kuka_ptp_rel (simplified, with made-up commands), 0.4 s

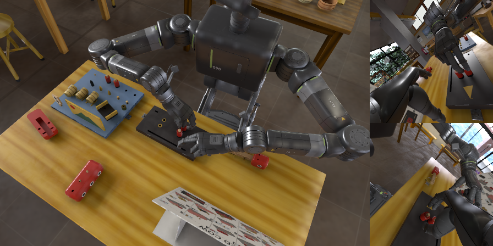R joints 82 52 -68 132 92 -65 -7, 346 -75 62, 0 3 -100, 11 99 3, 41, tips 15 19 124, 24 74 125, 6 75 125, -10 41 62, -22 40 56. L joints 88 52 -82 121 87 -30 -4, 442 21 81, 14 -41 -90, -30 85 -43, 96, tips 15 12 123, 23 -106 124, 6 -106 125, -10 -40 66, -21 -39 60. Torso joints 187. Base. Camera 851 164 900, -50 -23 -83, -43 90 1

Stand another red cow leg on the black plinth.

R: PTP_REL {A1 0.25, A2 16.67, A3 6.39, A4 5.57, A5 8.37, A6 -0.37, A7 -1.01}
R: GRIP(41.7)
R: SET_ring({ring_x 0.1, ring_y 0.1, ring_z 3.1})
R: SET_little({little_x -0.1, little_y 0.0, little_z 1.4})
L: PTP_REL {A1 0.01, A2 0.02, A3 0.02, A4 -0.01, A5 0.08, A6 -0.01, A7 -0.06}
